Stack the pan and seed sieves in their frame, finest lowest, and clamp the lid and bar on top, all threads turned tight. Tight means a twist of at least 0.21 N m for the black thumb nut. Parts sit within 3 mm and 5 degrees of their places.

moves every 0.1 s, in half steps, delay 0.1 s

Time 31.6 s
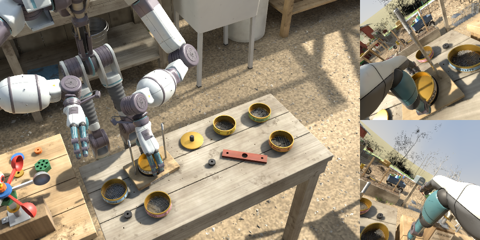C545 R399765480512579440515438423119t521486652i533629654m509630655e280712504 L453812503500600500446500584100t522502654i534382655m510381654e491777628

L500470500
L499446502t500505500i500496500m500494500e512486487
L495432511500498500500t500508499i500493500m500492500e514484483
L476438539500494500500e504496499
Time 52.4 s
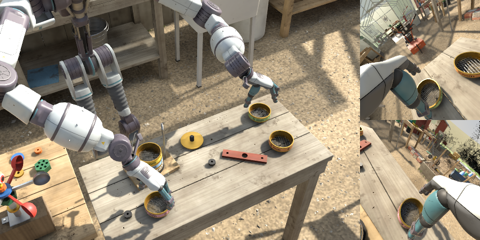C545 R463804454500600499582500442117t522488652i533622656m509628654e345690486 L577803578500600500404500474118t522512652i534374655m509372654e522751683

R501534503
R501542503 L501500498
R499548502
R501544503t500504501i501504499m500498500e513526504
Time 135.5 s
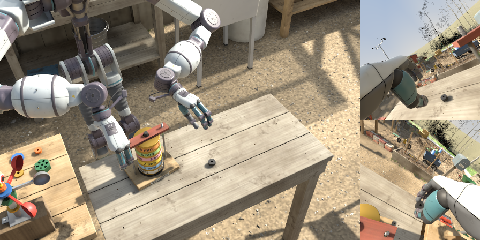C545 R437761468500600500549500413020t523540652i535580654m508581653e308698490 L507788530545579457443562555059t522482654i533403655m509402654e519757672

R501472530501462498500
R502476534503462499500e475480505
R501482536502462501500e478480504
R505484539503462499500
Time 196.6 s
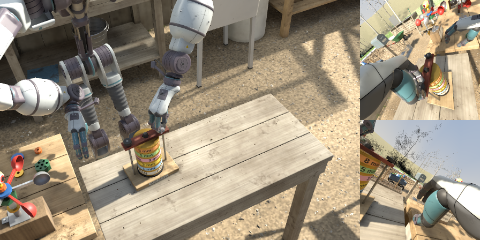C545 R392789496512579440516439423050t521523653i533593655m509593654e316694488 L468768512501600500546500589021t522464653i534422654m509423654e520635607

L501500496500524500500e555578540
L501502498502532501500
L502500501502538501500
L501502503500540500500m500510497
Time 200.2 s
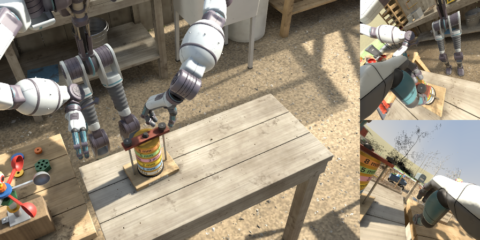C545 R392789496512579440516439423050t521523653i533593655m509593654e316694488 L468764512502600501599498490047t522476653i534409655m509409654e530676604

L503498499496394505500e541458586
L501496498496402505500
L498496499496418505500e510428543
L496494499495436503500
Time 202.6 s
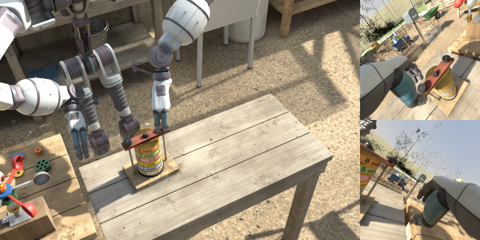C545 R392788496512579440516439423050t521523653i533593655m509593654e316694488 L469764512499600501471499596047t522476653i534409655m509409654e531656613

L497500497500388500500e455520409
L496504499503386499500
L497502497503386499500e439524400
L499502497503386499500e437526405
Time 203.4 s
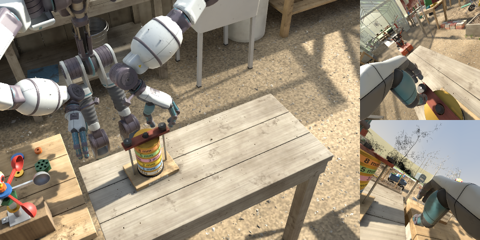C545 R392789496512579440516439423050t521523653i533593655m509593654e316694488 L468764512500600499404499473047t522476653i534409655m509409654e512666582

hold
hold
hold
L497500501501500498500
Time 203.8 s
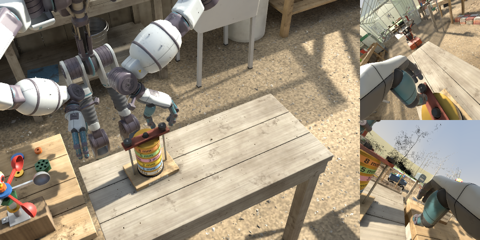C545 R392788496512579440516439423050t521523653i533593655m509593654e316694488 L469764512500600500405500468047t522476653i534409655m509409654e512667581

L498502499t500498500i500502500m500501500
L500508500500500500500t500495500i500505500m500505500
L501514503t500491500i500509500m500508500
L501516504t500489500i500511500m500510500
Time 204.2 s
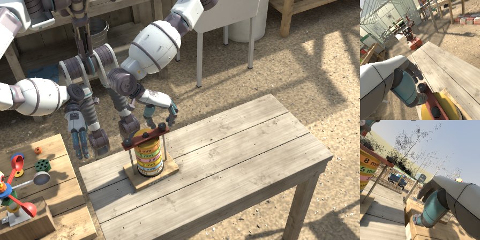C545 R391789496512579440516439423050t521523653i533593655m509593654e316694488 L468766512500600500405500468038t522472653i534413655m509413654e512668581

L499512502t500490500i500505500m500505500
Lt500498500i500505500m500504500
L500504500500504500500t500502500i500501500m500499500
L500504500500518500500t501488497i499508498m500506498
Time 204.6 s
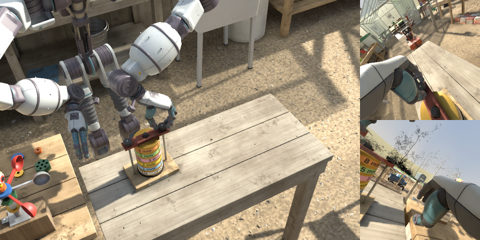C545 R391789496512579440516439423050t521523653i533593655m509593654e316694488 L468767512500600500405500469026t522466653i534420655m509419654e512669581

L500504500500536500500t503473491i498514495m499512495e509482511
L500502500500566500500t504466487i497518493m499516493
L500500500500592500500e534460546
L500500500498606499500t504467487i497519494m500516494
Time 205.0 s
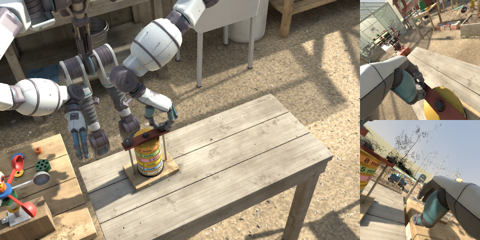C545 R391789496512579440516439423050t521523653i533593655m509593654e316694488 L468768512500600501401500512020t522462652i534421654m508421653e516664586

L500498500498608499500e548464574
L500498500498608499500
L498500499500608500500t504469488i497518494e552476589
L498500499499608502500t504472490i498516495m499514495e548478590
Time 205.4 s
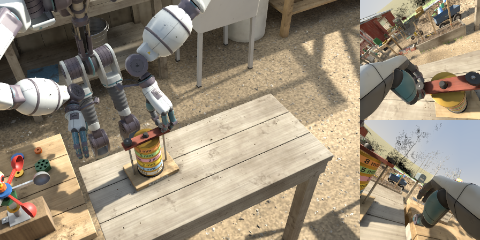C545 R392788496512579440516439423050t521523653i533593655m509593654e316694488 L468768512501600501430500571020t521462652i534422654m509421654e523659597

L498500499499606502500t504475491i498514495m499512495
L497500501499602502500t504478493i498512496m499511496e525470562
L497500501499596502500t504482495i498510497m500509497e501446532
L496498499499568504500t504483495
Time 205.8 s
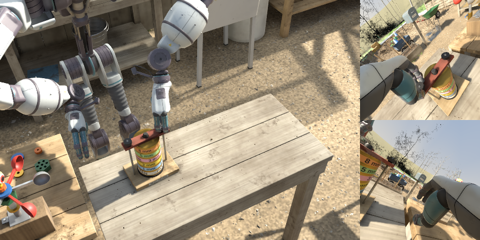C545 R392789496512579440516439423050t521523653i533593655m509593654e316694488 L469768512502600501505499600021t520463652i534422654m508421654e530650613

L496498499499538504500
L496498499499522502500t503481495
L496498499499516502500t504479494i498510497m500509496
L494498498501516503500
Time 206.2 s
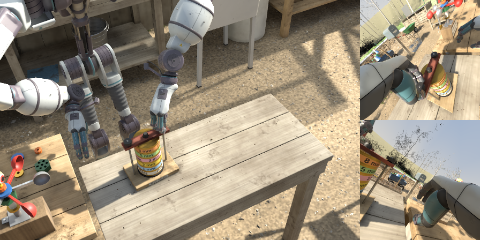C545 R392789496512579440516439423050t521523653i533593655m509593654e316694488 L469768512500600500527500596021t520464653i534423654m509422654e527643612

L494498498502516501500t504478493
L494498500500516500500i498511496m500510496
L494498498500516500500e470464476
L496498499500516500500e475472480
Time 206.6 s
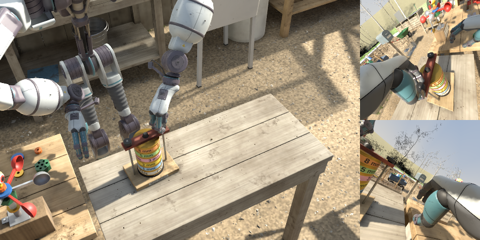C545 R392789496512579440516439423050t521523653i533593655m509593654e316694488 L469768512500600500538500592021t521464653i533423654m509422654e521635608

L496498499500516500500t505477493e483484486
L497498497500516500500t504476492i498512496e504506501
L497498495500516500500e521528513
L497500497500520500500t503475492e549568532
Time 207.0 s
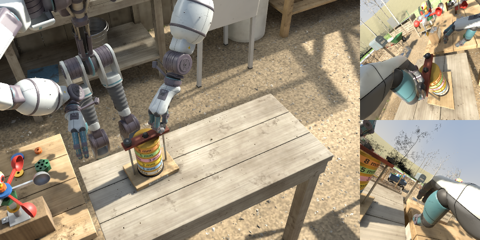C545 R392789496512579440516439423050t521523653i533593655m509593654e316694488 L468768512501600500549500587021t522464653i533423654m509423653e521636608

L499500497500530500500
L501502498500538500500
L502502501502540501500e550618541
L499500497502540501500
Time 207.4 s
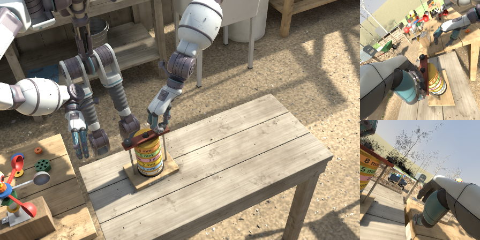C545 R392788497512579440516439423050t521523653i533593655m509593654e316694488 L468768513501600500569499572021t522464653i534422654m509422654e534659617

L499502497502548501500e517584507
L498502499502564501500t502476492
L498504499502578501500e494580467
L498504499502590501500
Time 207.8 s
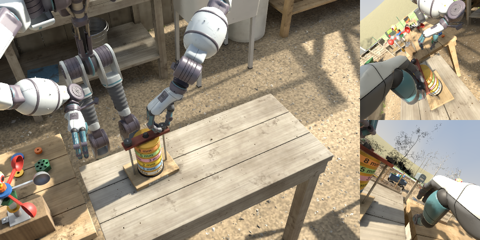C545 R392788496512579440516439423050t521523653i533593655m509593654e316694488 L468768512501600499593500536021t522464653i534422654m509422654e535675615

L497504501504598499500
L497504501504604499500
L496504501505608497500e445524406
L495504503503608497500e438506403
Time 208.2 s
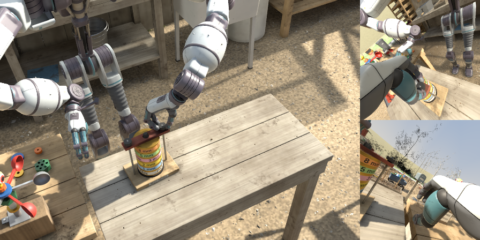C545 R392789496512579440516439423050t521523653i533593655m509593654e316694488 L468768512499600498594500465021t522464653i533422654m509422653e528684600

L497504503503608497500e434494408
L497504501503608497500t502474491m499510496e434480415
L497504501504608495500t502476493i498511497m500509497e438476422
L497502503504590495500t501489498i499505499m500504499
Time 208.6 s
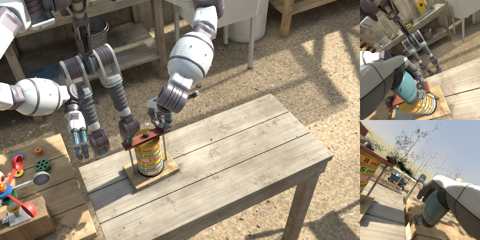C545 R392789496512579440516439423050t521523653i533593655m509593654e316694488 L468768512499600498544499410021t522464653i533422654m508423653e516681584

L497500503504562495500t500501500i501500500m501500500
L497498501503534497500i500499500m500499500e481490481
L499496502m500499500
L499488502501504498500t499500500i499499500m500498500
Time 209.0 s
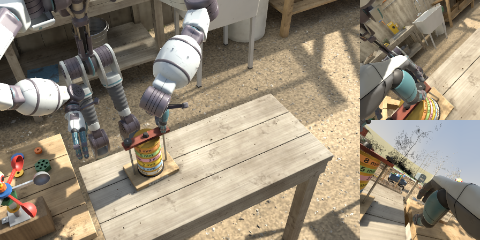C545 R392788496512579440516439423050t521523653i533593655m509593654e316694488 L468767512499600500515500401025t523466653i534420654m509421654e511679580

L499480502501500498500t499501500i500498500m500498500
L499478502500468500500t499504500i500494500m500493500e512494514
L499490502500424500500t499508500i500490500m500490501e531506535
L502500501499394502500t499508500i500491500m500490501e550516555
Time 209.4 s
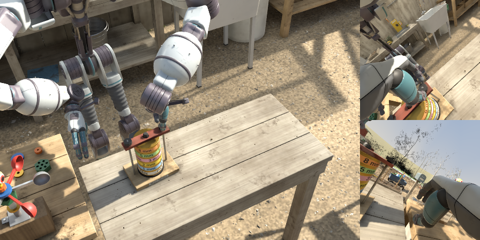C545 R391788496512579440516438423050t521523653i533593655m509593654e316694488 L468764512501600499538499408035t522470653i534415654m509415654e514678583

L504504501501384503500i500494500e560514571
L506500502499384504500i500497500
L502498501499384504500e567498596
L499498502499384504500e561488600
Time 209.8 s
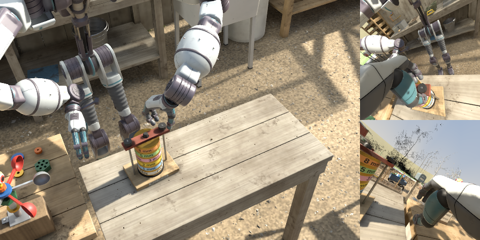C545 R392789496512579440516439423050t521523653i533593655m509593654e316694488 L468765512502600500593499464046t521475653i534409654m509409655e527680598

L500496500497386503500e555474601
L502496501496394505500e544464593
L502498501496404505500
L500498500497414503500e517436553
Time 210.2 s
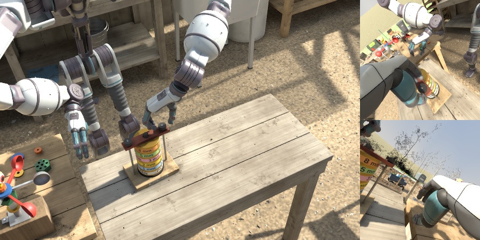C545 R392789496512579440516439423050t521523653i533593655m509593654e316694488 L468764512501600501592499538047t521476653i534408654m509409655e535672615

L498496499497430503500
L497498501497446503500e491424510
L498498499497454501500
L498498499497454501500
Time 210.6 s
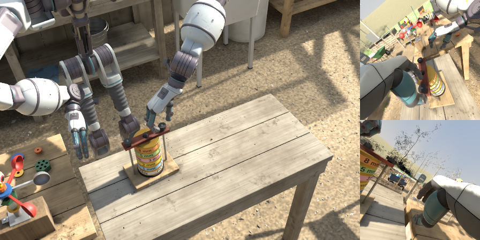C545 R392788496512579440516438423050t521523653i533593655m509593654e316694488 L468764512500600501568499574047t521476653i534408654m509409655e533656618

L496498499497458501500
L498498499498468499500e426380448
L498496499500478500500e434410455
L499500504502482501500e458448472
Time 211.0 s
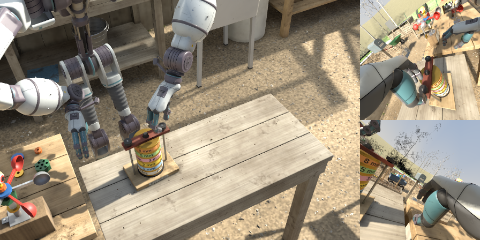C545 R391788496512579440516438423050t521523653i533593655m509593654e316694488 L468764512500600499547501588047t521476653i534408654m509409655e521633609

L501502504502484501500e485484489
L500500500502484501500e519520514
L500502500500482500500e543552530
L501502503500480500500
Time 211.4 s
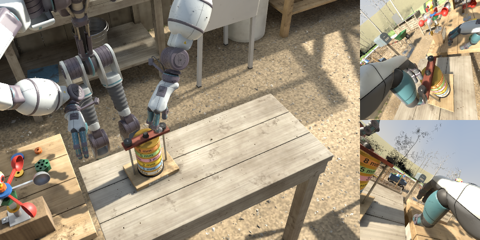C545 R392789496512579440516439423050t521523653i533593655m509593654e316694488 L468765512500600501536500593047t521476653i534408654m509409655e523636610

L502498501500482500500
L501498498500482500500
L498500499500482500500
L500502500500482500500
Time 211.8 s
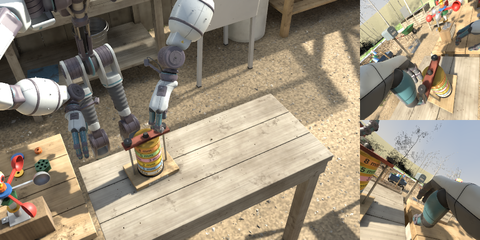C545 R391789496512579440516439423050t521523653i533593655m509593654e316694488 L468764512500600501523499597047t521476653i534408654m509409655e529644615

L503500499498484499500
L502502501500472500500
L499502502500444500500e515552498
L498502499500418500500e503550476
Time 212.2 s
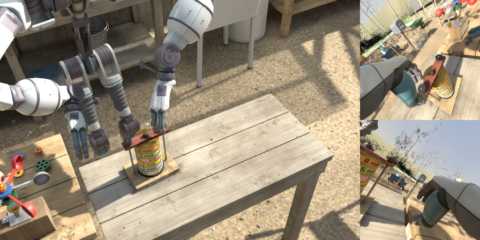C545 R392789496512579440516439423050t521523653i533593655m509593654e316694488 L468764512500600501507499600047t521476653i534408654m509409655e531649617

L499502497500400500500e485540447
L497498495500390500500e465526422
L497502497501386498500e452520404
L498502499501386498500e443520399
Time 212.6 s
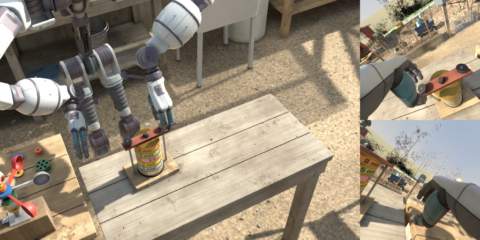C545 R392788496512579440516438423050t521523653i533593655m509593654e316694488 L468764512498600499431499573047t521476653i534408654m509409655e527659604

L498504499503386499500e440526402
L498500499503386499500e438524410
L497502501504386499500e438520416
L499504502504392499500e446526431
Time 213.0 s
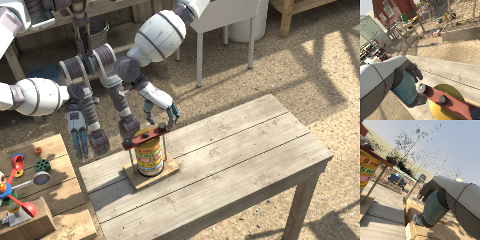C545 R392789496512579440516439423050t521523653i533593655m509593654e316694488 L469764512499600499400499500047t521476653i534408654m509409655e516664587

L498500499503428499500
L498500499503468499500
hold
hold
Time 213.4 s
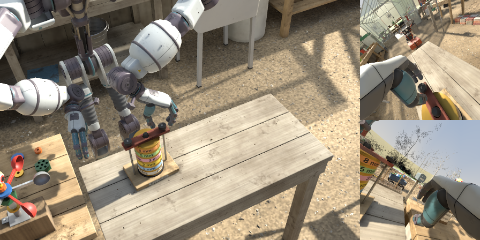C545 R392789496512579440516439423050t521523653i533593655m509593654e316694488 L468764512500600500405500467047t521476653i534408654m509409655e512667581

L500498500
hold
L501504498t500496500i500503500m500503500
L503510499t500493500i500506500m500507500
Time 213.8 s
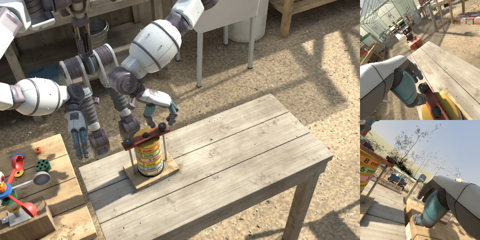C545 R392789496512579440516439423050t521523653i533593655m509593654e316694488 L468764512500600500405500468046t521475653i534409654m509409655e512667581

L502514501t500490500i500509500m500510500
L502514501t500489500i500510500m500511500
L500510500t500497500i500505500m500505500
Lt500502500i500505500m500504500
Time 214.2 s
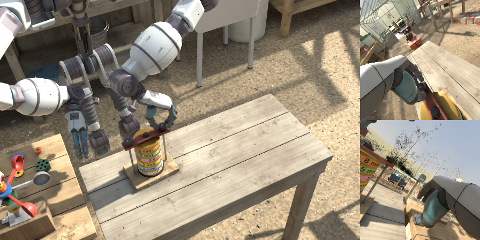C545 R392788496512579440516439423050t521523653i533593655m509593654e316694488 L469767512500600500405500468026t521466653i534419655m509420655e512668581

L500504500500508500500t501490497i499504499m500505498
L500506500500522500500t503475493i499511497m499512495
L500504500500546500500t504463486i498516494m499517492e512480516
L500504500501576498500i498516494
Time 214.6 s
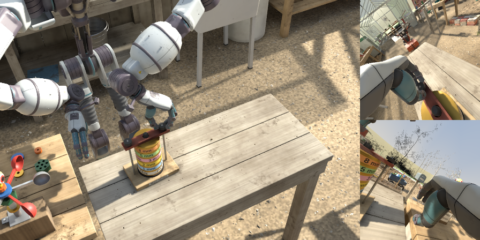C545 R392789496512579440516439423050t521523653i533593655m509593654e316694488 L468767512500600500401500483021t522463652i534422654m508422654e513667583

L501502498499598497500t503465487i497517494m500518493e537460551
L503502499498608499500t502466487
L503500499499610502500t502467488e553466579
L501502498500608500500t501470489i498515495m499516493
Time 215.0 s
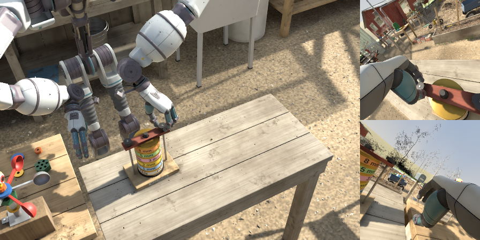C545 R392788497512579440516439423050t521523653i533593655m509593654e316694488 L469768512500600501415500553021t523463653i534422654m509422654e521659595

L498502499498608499500t501473491i498513496m499513495e552478589
L498500499497608501500t500475491i498512496m500512495
L500500500499606502500t500477493i498511497e535474578
L500502500499602502500t500479493i498510497m500511495e515460553
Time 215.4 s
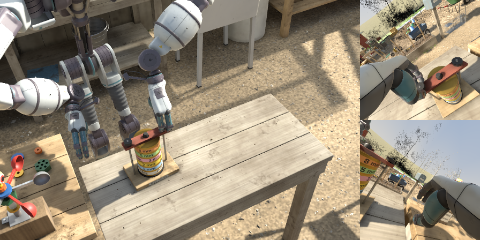C545 R392789496512579440516439423050t521523653i533593655m509593654e316694488 L469768512501600501476499597021t523463652i534422654m508422654e530654611

L498500499499590502500t499479494
L496500499499560504500m500511496
L497500497499532504500t500477492i498512496m500512495
L498500499499518502500
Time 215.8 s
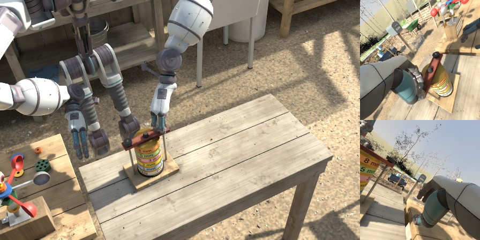C545 R392789496512579440516439423050t521523653i533593655m509593654e316694488 L469768512500600500522500598022t521464653i533422654m508422654e528645613

L498500499500516500500
L496500499500516500500t501474492m500513495
L497498497500516500500t501473491i498512496m500514494
L496500499499514502500t501472491
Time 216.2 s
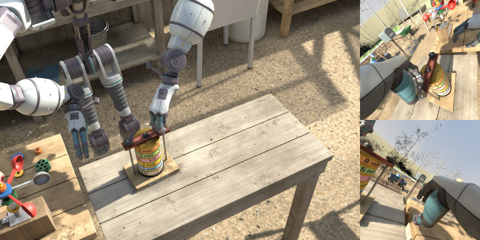C545 R392789496512579440516439423050t521523653i533593655m509593654e316694488 L469768512500600500534500594021t521464652i533422654m508422654e524639610

L496498499500516500500t501473491e466462473
L498498499500516500500m500513495e473470479
L497498497500516500500e485486487
L497498495500514500500t501474492e511514505
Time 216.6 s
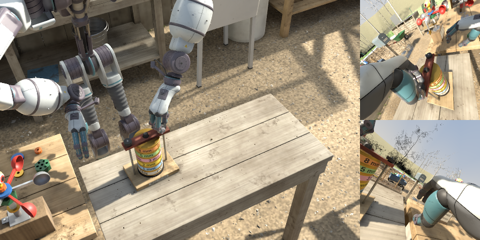C545 R392788496512579440516438423050t521523653i533593655m509593654e316694488 L469768512500600500544500590021t521464653i533422654m508422654e519633607

L499500496500514500500
L501500496500520500500t500475492i499510497m500512495e560584544
L501502496500530500500
L501502498500538500500t500476492i499509497m500510496
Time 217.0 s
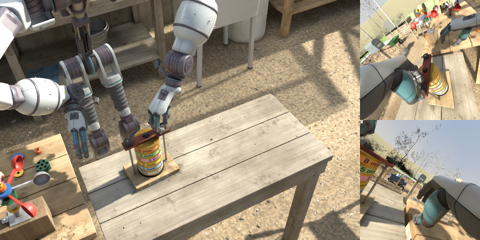C545 R392788496512579440516438423050t521523653i533593655m509593654e316694488 L468768512501600500558499582021t521464653i534423654m508423654e529648614

L500502500500542500500
L500502500502542501500t499477493e528594519
L500502500502550501500
L500504500502564501500e504582487
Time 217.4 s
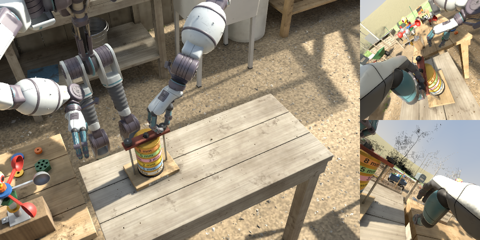C545 R391789496512579440516439423050t521523653i533593655m509593654e316694488 L468768512501600500581499559021t522464653i534423654m508422654e536668618

L500504500502578501500
L498506499503590499500e477560440
L497506501504600499500e463544422
L497506501504606499500e451528407
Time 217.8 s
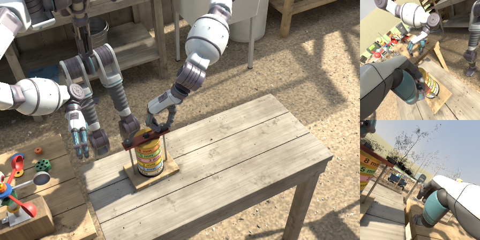C545 R392788497512579440516439423050t521523653i533593655m509593654e316694488 L469767512500600498600500501021t521464653i534422654m508422654e532681609

L497506501505608497500
L497506503503610497500t500476492m500511495e438510403
L497506503503610497500
L495504503504608495500e434482415
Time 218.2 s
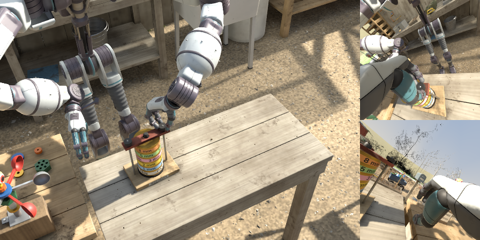C545 R392789496512579440516439423050t521523653i533593655m509593654e316694488 L469767512499600498572500431021t521464653i534423654m508423654e521683591

L495504503504606495500t500478493m500510496e438472424
L497502503504586495500t500490498i499503499m500504499
L497500503504560495500t500499500i500499500m500499501
L499498504503532497500t499500500
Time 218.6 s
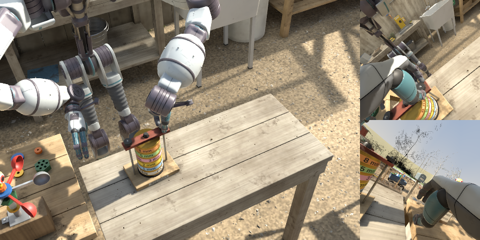C545 R391789496512579440516439423050t521523653i533593655m509593654e316694488 L469767512499600499521499402023t523466653i534422654m508423654e512679581

L499496504t498500499i500499500m500498500e490490491
L499488502t499500499i500499500m500498500
L499478502501498498500t499501499i500497500m500497500
L499480502501464498500t499504500i500494500m500492500
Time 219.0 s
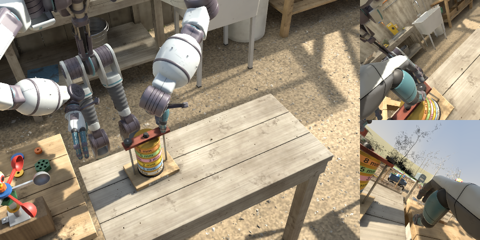C545 R392788496512579440516439423050t521523653i533593655m509593654e316694488 L469766512499600500515500401026t522467653i534421654m508421654e511678580

L499492502500420500500t500508501i500490501m500489501e535508536
L504502501499392502500t500507501i500491501m500490501e550512555
L506500500499386502500i499493500m501494500
L506496502499384504500t500502500i499497500e565504587
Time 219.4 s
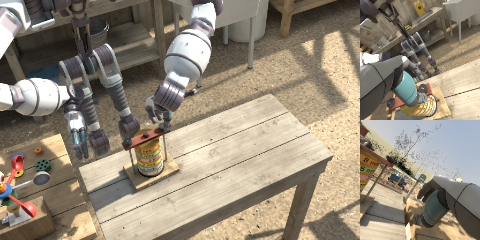C545 R392788496512579440516439423050t521523653i533593655m509593654e316694488 L468764512501600500573499431045t521475653i534410654m508409655e520679590

L501500503499384504500
L501500503499384504500e561486600
L500498500497386503500
L502496501497394503500e542458588
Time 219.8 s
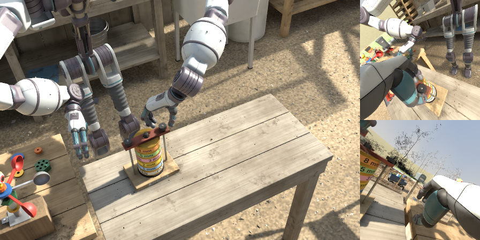C545 R392788496512579440516438423050t521523653i533593655m509593654e316694488 L468764512502600501600498506046t521475653i533409654m509408654e532675608

L501498503496404505500e529446570
L500498500496416505500
L498496499497432503500e500426527
L498496499497446501500
